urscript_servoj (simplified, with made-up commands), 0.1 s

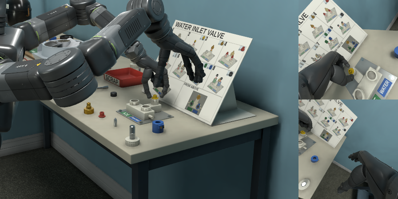R joints 118 53 -84 102 -91 76 -151, 533 -205 202, 0 0 -100, 92 38 0, 96, tips 15 -12 123, 21 106 124, 4 106 125, -13 107 122, -28 104 102. L joints 119 36 -107 111 66 -71 81, 534 108 64, 0 0 -100, -100 0 0, 15, tips 15 -26 124, 15 -67 125, 6 -44 69, -10 -41 61, -22 -40 55. Torso joints 196. Camera 261 -1452 564, 15 94 -31, 99 -16 1
right: servoj([2.0670, 0.9224, -1.4655, 1.7763, -1.5858, 1.3288, -2.6328])
right: rq_move(0)
right: set_thumb([0.015, -0.012, 0.123])
right: set_index([0.021, 0.106, 0.124])
right: set_middle([0.004, 0.106, 0.125])
right: set_ring([-0.013, 0.107, 0.122])
right: set_little([-0.028, 0.104, 0.102])
left: servoj([2.0698, 0.6231, -1.8749, 1.9335, 1.1558, -1.2320, 1.4188])
left: rq_move(216)
left: set_thumb([0.015, -0.026, 0.124])
left: set_index([0.015, -0.067, 0.125])
left: set_middle([0.006, -0.044, 0.069])
left: set_ring([-0.010, -0.041, 0.061])
left: set_little([-0.022, -0.040, 0.055])
set_torso([0.196])

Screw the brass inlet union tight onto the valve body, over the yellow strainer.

left: rq_move(228)
left: set_thumb([0.015, -0.029, 0.125])
left: set_index([0.015, -0.065, 0.126])
left: set_middle([0.006, -0.044, 0.071])
left: set_ring([-0.010, -0.041, 0.063])
left: set_little([-0.021, -0.040, 0.057])
